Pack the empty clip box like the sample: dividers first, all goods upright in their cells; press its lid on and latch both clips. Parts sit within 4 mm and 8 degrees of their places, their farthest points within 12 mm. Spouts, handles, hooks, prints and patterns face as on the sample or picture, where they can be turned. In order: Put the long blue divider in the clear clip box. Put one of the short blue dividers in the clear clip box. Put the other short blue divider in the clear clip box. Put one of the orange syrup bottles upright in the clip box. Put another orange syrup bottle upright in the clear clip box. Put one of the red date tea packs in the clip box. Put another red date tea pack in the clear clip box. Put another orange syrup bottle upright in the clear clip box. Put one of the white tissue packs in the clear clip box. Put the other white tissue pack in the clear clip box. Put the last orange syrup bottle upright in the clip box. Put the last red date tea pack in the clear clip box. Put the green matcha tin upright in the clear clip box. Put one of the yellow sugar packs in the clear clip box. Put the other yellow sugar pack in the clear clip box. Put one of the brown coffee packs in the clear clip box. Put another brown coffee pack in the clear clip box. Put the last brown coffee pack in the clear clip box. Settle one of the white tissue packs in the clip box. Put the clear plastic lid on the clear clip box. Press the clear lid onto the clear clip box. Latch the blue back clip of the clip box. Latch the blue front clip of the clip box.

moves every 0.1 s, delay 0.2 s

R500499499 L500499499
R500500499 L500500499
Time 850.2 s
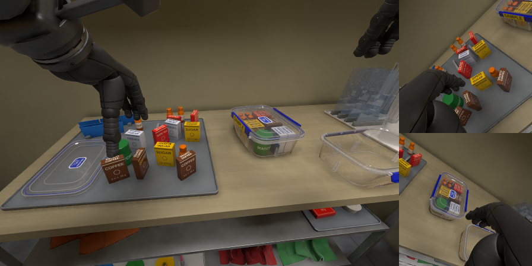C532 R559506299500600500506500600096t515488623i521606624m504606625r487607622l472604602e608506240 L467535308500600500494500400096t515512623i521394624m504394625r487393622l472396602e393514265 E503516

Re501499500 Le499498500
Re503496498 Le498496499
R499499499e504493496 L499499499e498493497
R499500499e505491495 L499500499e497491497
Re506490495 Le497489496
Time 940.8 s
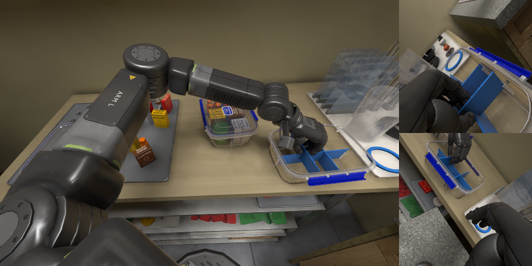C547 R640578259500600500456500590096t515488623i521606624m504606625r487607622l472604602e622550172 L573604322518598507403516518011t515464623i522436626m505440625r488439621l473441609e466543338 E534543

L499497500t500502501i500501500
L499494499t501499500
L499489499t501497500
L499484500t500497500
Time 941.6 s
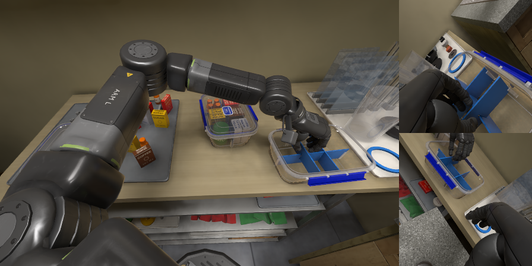C547 R640578259500600500456500590096t515488623i521606624m504606625r487607622l472604602e622550172 L573597322518598507403516517016t515469625i521437626m505438625r488438621l473435609e465540337 E534543

L508497501493482503500
L508502500494484503500
L506505501496489502500
L502508501498494501500
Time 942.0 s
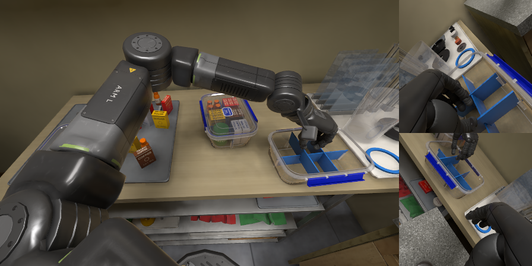C547 R640579260500600500456500590096t515488623i521606624m504606625r487607622l472604602e622550172 L576597323513599502401513496016t515469625i521437626m505438625r488438621l473435609e470537336 E534543

L499510500
L499511499
L499509500
hold
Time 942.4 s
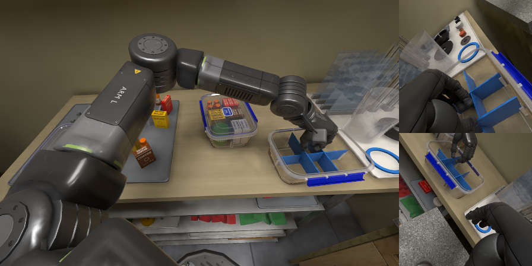C547 R640579260500600500456500590096t515488623i521606624m504606625r487607622l472604602e622550172 L577600323512599501401512491015t515468624i521437626m505438625r488438621l473435609e472538336 E534543

hold
L499500499t500502500
hold
L499500499
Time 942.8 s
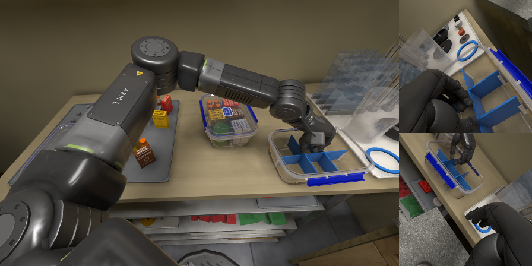C547 R640579260500600500456500590096t515488623i521606624m504606625r487607622l472604602e622550172 L577601323512599501401512491015t515468624i521437626m505438625r488438621l473435609e472539336 E534543

L499501499
L500503500
L500506500
L499508500
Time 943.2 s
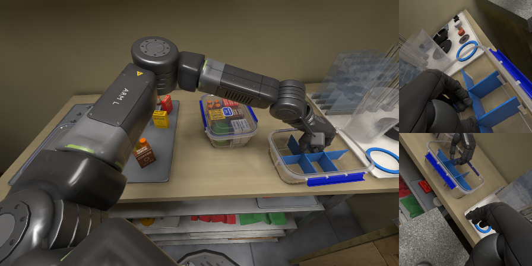C547 R640579260500600500456500590096t515488623i521606624m504606625r487607622l472604602e622550172 L578602323512599501401512491016t515468624i521437626m505438625r488438621l473435609e472539336 E534543

L499508500
L499507500
L499505500t500502501
hold
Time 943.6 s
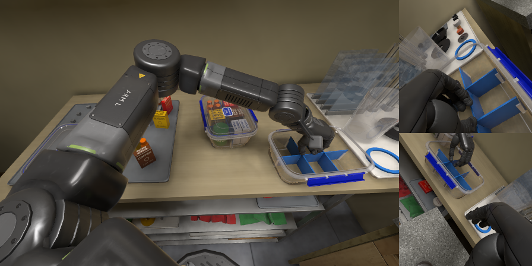C547 R640579260500600500456500590096t515488623i521606624m504606625r487607622l472604602e622550172 L578604323512599501401512491016t515469624i521437626m505438625r488438621l473435609e473541336 E534543

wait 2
L498498500
L498493500
L498484500e498489499
L499477500t500501500e499485498
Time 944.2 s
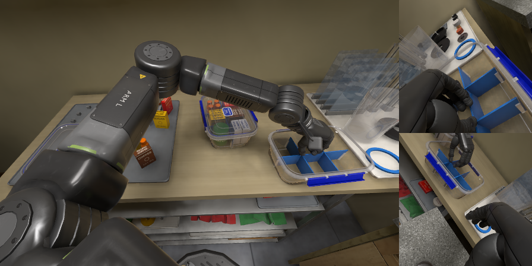C547 R640579260500600500456500590096t515488623i521606624m504606625r487607622l472604602e622550172 L578604323512599501401512491016t515469625i521437626m505438625r488438621l473435609e473541336 E534543

L499478500t500499500
L499483499
hold
L498495500
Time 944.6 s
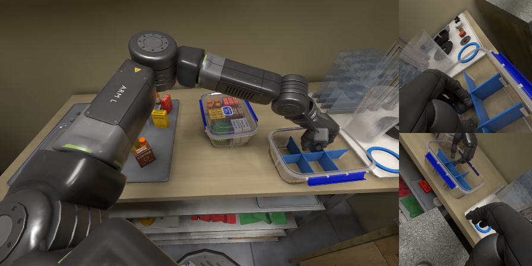C547 R640578259500600500456500590096t515488623i521606624m504606625r487607622l472604602e622550172 L578597322512599501401512491017t515470625i521437626m505438625r488438621l473435609e472535335 E534543

hold
hold
hold
Lt500501500i500498501
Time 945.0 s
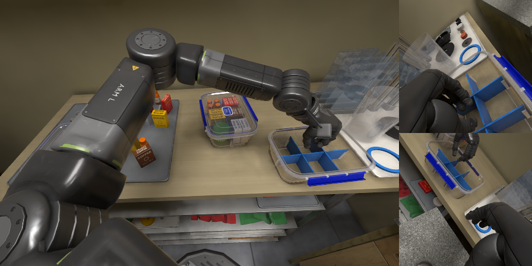C547 R640578259500600500456500590096t515488623i521606624m504606625r487607622l472604602e622550172 L577595322512599501401512491016t515469625i521437626m505438625r488438621l473435609e471535335 E534543

Lt499510501i499488502m500507494r500504498l500501499
Lt499525502i497472502m501518476r501518484l503512494
Lt500536499i495464498m501518461r502523466l507526477
Lt501533497i495470496m502509463r503515455l506524463
Lt501521496m501500475r501504463l502512459
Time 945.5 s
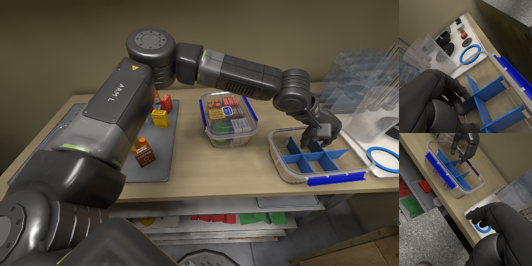C547 R640578259500600500456500590096t515488623i521606624m504606625r487607622l472604602e622550172 L577595322512599501401512491043t514491627i518411628m505456601r489455605l476449601e471535335 E534543

Lm500499488
Lr500500493
Lm500500497r500500498
Lr500500498l501500499
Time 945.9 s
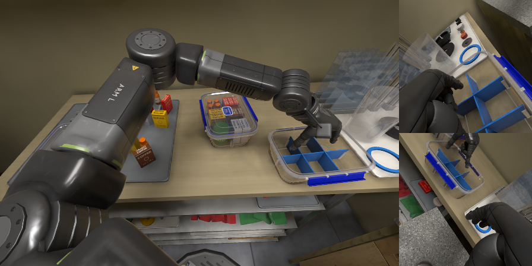C547 R640578259500600500456500590096t515488623i521606624m504606625r487607622l472604602e622550172 L577595322512599501401512491071t515512623i515396624m506456576r490460568l478461561e471535335 E534543

Lm500500499
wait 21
L499492500t500490501i500505501
L497486503t500484501i500511501
L491481514500498500500t500485501i500512501
L482483527500497500500t500488500
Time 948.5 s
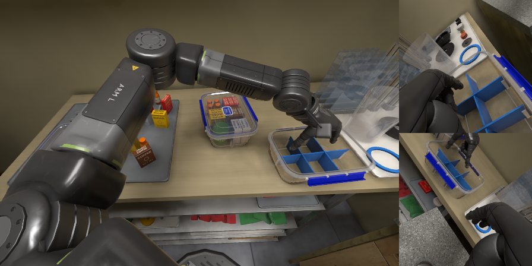C547 R640578259500600500456500590096t515488623i521606624m504606625r487607622l472604602e622550172 L578594322512599501401512491064t515507624i515400626m506456574r490460566l479461560e471534335 E534543

L473487542500495500500t500487500i500508499
L467493550499494501500t500486500i500509499e470501505
Re500500500 L463497555499493501500t500487500i500510500
L460497557500492501500t500490500i500512500
